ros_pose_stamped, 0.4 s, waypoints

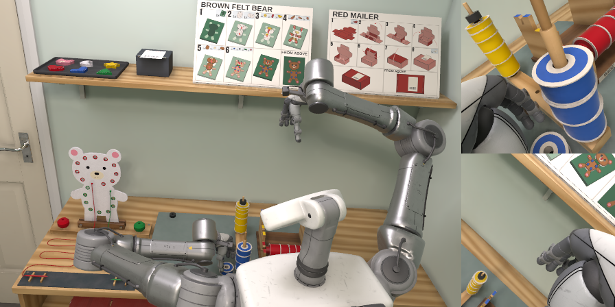R 532 -90 582, 0 0 -100, 100 0 0, 104, tips 9 -10 133, 25 112 135, 6 113 135, -11 113 131. L 531 78 56, -9 -15 -98, -87 49 0, 64, tips 12 -11 134, 26 -90 135, 6 -91 136, -11 -44 71. Base. Camera -527 322 1058, 87 -19 -46, -18 -98 7
right_pose: {position: {x: 0.5324, y: -0.0900, z: 0.5821}, orientation: {x: -0.707, y: -0.707, z: 0.001, w: 0.000}}
right_gripper: {position: 0.1037}
right_thumb: {thumb_x: 0.0088, thumb_y: -0.0100, thumb_z: 0.1331}
right_index: {index_x: 0.0249, index_y: 0.1122, index_z: 0.1349}
right_middle: {middle_x: 0.0065, middle_y: 0.1127, middle_z: 0.1353}
right_ring: {ring_x: -0.0114, ring_y: 0.1131, ring_z: 0.1313}
left_pose: {position: {x: 0.5311, y: 0.0777, z: 0.0559}, orientation: {x: 0.501, y: -0.861, z: 0.042, w: 0.077}}
left_gripper: {position: 0.0636}
left_thumb: {thumb_x: 0.0120, thumb_y: -0.0106, thumb_z: 0.1339}
left_index: {index_x: 0.0261, index_y: -0.0899, index_z: 0.1355}
left_middle: {middle_x: 0.0064, middle_y: -0.0909, middle_z: 0.1356}
left_ring: {ring_x: -0.0107, ring_y: -0.0436, ring_z: 0.0712}
base: {forward: 0.0000, left: 0.0000, turn_left: 0.000}

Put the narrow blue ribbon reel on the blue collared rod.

right_pose: {position: {x: 0.5329, y: -0.0899, z: 0.5819}, orientation: {x: -0.707, y: -0.707, z: 0.001, w: 0.001}}
right_thumb: {thumb_x: 0.0088, thumb_y: -0.0099, thumb_z: 0.1331}
right_middle: {middle_x: 0.0065, middle_y: 0.1127, middle_z: 0.1354}
left_pose: {position: {x: 0.5307, y: 0.0767, z: 0.0292}, orientation: {x: 0.501, y: -0.861, z: 0.043, w: 0.076}}
left_gripper: {position: 0.0514}
left_thumb: {thumb_x: 0.0131, thumb_y: -0.0183, thumb_z: 0.1339}
left_index: {index_x: 0.0255, index_y: -0.0847, index_z: 0.1355}
left_middle: {middle_x: 0.0064, middle_y: -0.0832, middle_z: 0.1356}
left_ring: {ring_x: -0.0107, ring_y: -0.0437, ring_z: 0.0711}
base: {forward: 0.0000, left: -0.0001, turn_left: 0.000}
